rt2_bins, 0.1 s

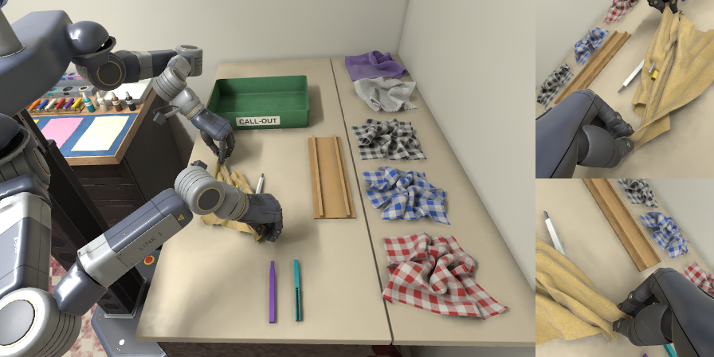R 531 -177 34, 0 0 -100, 85 53 0, 0, tips 15 40 125, 22 51 126, 5 46 126, -13 47 122, -28 49 110. L 401 80 35, 6 -4 -100, -93 37 -7, 0, tips 14 -44 123, 22 -52 126, 2 -49 127, -12 -47 121, -28 -49 109. Base. Camera 602 -637 641, -7 71 -70, 100 4 -7

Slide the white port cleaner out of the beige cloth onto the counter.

0 128 128 128 128 128 128 255 128 128 128 128 128 128 128 128 128 128 128 128 128 128 128 128 129 128 129 128 130 255 128 128 128 128 128 128 128 128 128 128 128 128 128 128 128 128 128 128
